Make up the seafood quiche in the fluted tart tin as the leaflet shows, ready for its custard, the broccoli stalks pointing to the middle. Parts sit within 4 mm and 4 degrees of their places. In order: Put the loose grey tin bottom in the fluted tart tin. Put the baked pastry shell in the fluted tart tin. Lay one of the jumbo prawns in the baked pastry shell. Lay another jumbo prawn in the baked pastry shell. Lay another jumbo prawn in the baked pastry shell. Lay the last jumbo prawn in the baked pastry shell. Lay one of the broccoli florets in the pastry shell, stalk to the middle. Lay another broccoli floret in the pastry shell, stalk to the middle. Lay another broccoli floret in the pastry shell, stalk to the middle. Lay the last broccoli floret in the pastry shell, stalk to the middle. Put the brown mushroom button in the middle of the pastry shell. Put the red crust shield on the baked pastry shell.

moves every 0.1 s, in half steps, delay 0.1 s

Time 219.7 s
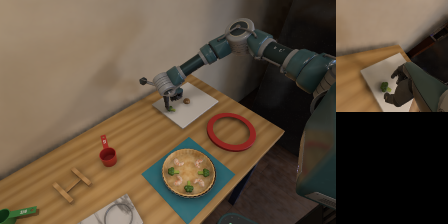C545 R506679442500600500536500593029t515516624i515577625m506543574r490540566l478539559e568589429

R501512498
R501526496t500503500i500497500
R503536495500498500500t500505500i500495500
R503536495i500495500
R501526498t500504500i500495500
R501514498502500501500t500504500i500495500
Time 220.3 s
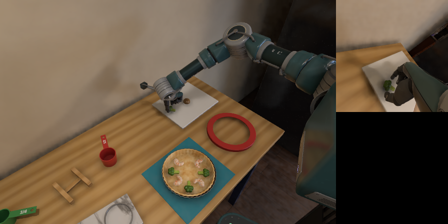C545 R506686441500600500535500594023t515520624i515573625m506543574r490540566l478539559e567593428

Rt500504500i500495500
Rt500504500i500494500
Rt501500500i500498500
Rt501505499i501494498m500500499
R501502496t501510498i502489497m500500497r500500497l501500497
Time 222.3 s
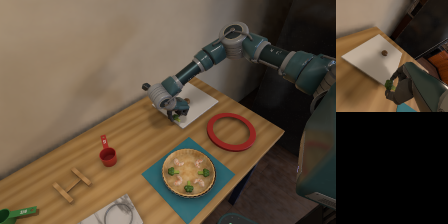C545 R512676415499600501573500568017t515524624i515567625m507545563r490542557l478542552e561590424

R520500423499538498500
R520500421500538500500t501511498i501490497m500501500r500501499
R520498423500540500500t501509498i501491498
R520498423500540500500t501508498i501492498
R520500423500538500500t501510498i501491498
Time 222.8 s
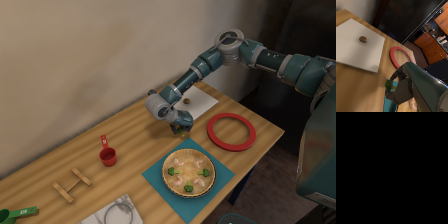C545 R518676394500600501593500536017t515524624i515568625m507545563r490543556l478542551e557595420

R518500423500538500500t500508498i501492498
R518500423498538501500t500510498i501491498
R518502430498534501500t500508498i501492498
R517504440500530500500t501507499i501493499m500499501r500500501l501500501
R511508455500522500500t501508498i501492498
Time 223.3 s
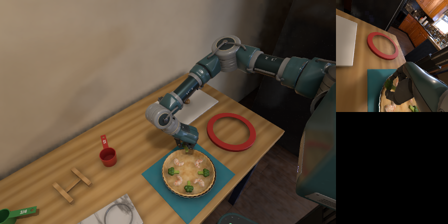C545 R522677377500600500600500508017t515524624i515568625m507545563r490543556l478542551e556599418

R509512468500516500500t501506499i501495499
R504512480m500500501r500500501l500499501
R503508491498504501500m500500502r500499501
R501506496r500499501l500499501
hold
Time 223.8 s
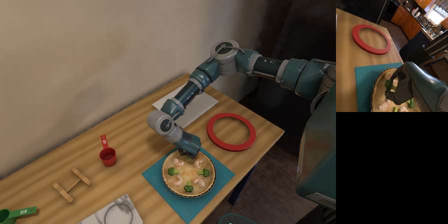C545 R524679370500600500600500495017t515524624i515568625m507544564r490542557l478541552e555602416

R501500498
hold
hold
R502510499
R502522501
R504530501
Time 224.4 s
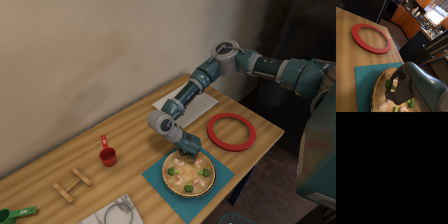C545 R524680370499600500600501495017t515524624i515568625m507544565r490542558l478541553e555602416

R502528501
R502522499
R501512498t500504499i500496499r500500501
Rt500501500i500498500r500500501e494496495
Rt500499500i500501500r500500499
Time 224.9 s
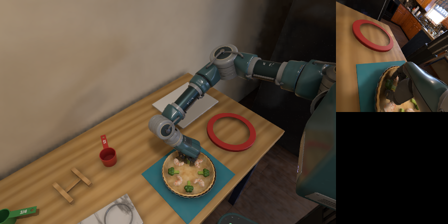C545 R524686371500600500600500495017t515524624i515568625m507544565r490542558l478541553e555606415

Rt500499500i500501500r500500499
Rt500498500i500502500
Rt500498500i500502500
Rt500498500i500502500
Rt500499500i500502500m500499504r500500503l500500502
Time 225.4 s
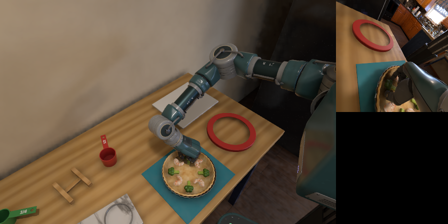C545 R524686371500600500600500495021t515522624i515571626m507544565r490542558l478541553e555605415

Rm500500506r500500504
Rm500500506r500499503l501499505
Rm500500505r500500502
Rm500500502r500500502l501499504
Rm500500502r500500502l500500502
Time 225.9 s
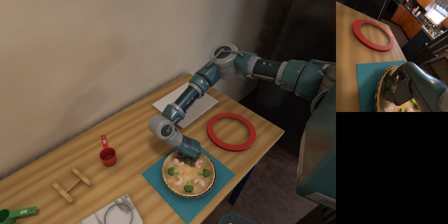C545 R524686371500600500600500495022t515521624i515573626m507544572r490541562l479540557e555605415

Rr500500502
R501488498r500500502l500500501
R501468498
R501456510500496500500t500495500i500505500r500499501
R502458533500492500500t500494500r500499501
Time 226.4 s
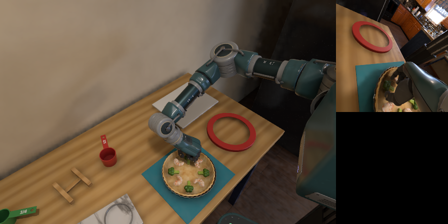C545 R524683371499600500600501495023t515521624i515573626m507544574r490541565l479539560e555603416

R502468562500486500500
R504478589500482500500
R503488606502478499500
R502494610502476499500
R502496610502476499500
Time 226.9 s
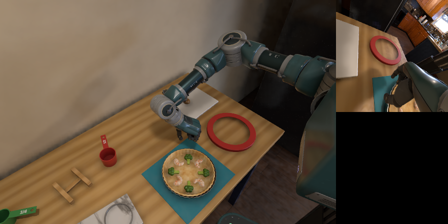C545 R525677391499600500599501510031t515515624i515578626m507544574r490540566l479539560e562597423

R504498610500476500500
R505498611502476499500
R505498611502476499500
R504498610502476499500
R504498610500476500500e524484516
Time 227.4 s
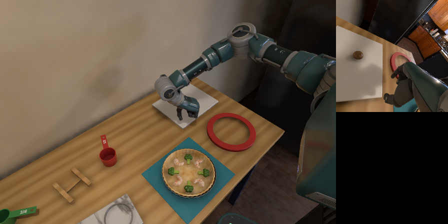C545 R526676423500600500595500533031t515515624i515578626m507544574r490540566l479539560e572593431

R504498610501476502500
R502496610502476501500
R504500601502478501500
R503502587502480499500
R503506564502486499500
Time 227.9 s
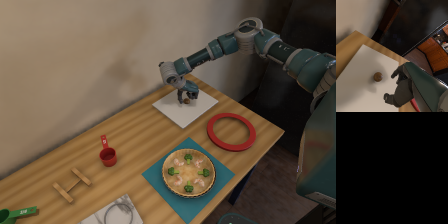C545 R526676447500600500587500549031t515515624i515578626m507544574r490540566l479539560e577591434

R502510541502490499500
R502512520
R502508506501498502500
R499504498
hold
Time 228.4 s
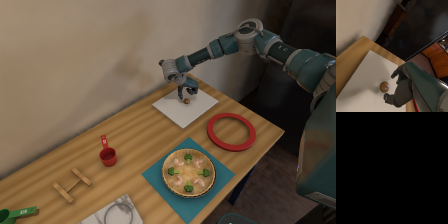C545 R526679456500600500584500554031t515515624i515578626m507544574r490540566l479539560e578592434

hold
R501498498
hold
R501500498
R502512499
R502526499t500503500i500497500
R502534499t500505500i500494500
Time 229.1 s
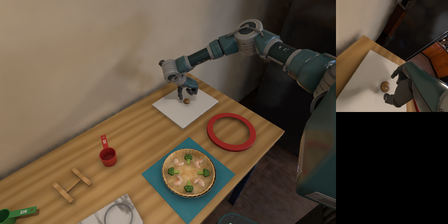C545 R526681456500600500584500554031t515515624i515578626m507544574r490540566l479539560e577594434

R502534499t500505500
R501526498t500504500i500494500
R501514498t500504500i500494500
Rt500504500i500494500
R501500498t500504500i500493499
